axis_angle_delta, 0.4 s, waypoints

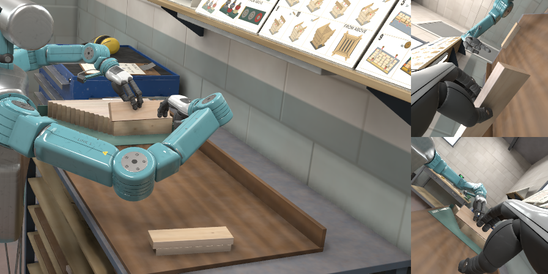R 516 -142 191, -10 57 -82, -8 81 58, 69, tips 15 5 124, 21 88 126, 4 89 125. L 513 129 170, 42 -33 -85, -13 90 -41, 12, tips 15 -31 124, 21 -57 125, 4 -58 125. Base. Camera -123 -1660 696, 42 85 -31, 90 -42 10

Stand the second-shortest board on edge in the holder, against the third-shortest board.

right position: -1.3 -12.3 -3.5; rotation: -0.94 -0.04 -0.35 13.6; gripper: 6.9; thumb: 0.0 0.0 0.0; index: 0.0 0.0 0.0; middle: 0.0 0.1 0.0
left position: 5.2 8.7 -6.3; rotation: 0.94 0.12 -0.31 18.9; gripper: 0.0; thumb: 0.1 -1.6 -0.5; index: -0.1 1.1 -0.4; middle: 0.0 0.5 -0.2
base: 0.0 0.0 0.0
